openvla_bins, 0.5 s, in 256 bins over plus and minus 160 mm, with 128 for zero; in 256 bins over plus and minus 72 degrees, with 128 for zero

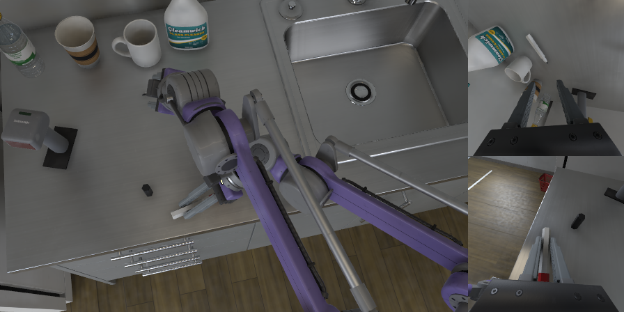R -103 115 934, -70 51 50, -41 -86 31, 17. L -165 -135 890, -42 -15 90, -18 98 7, 45. Camera 945, 2 -36 -93

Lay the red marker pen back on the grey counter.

128 132 138 128 128 128 1 127 126 129 128 127 129 142
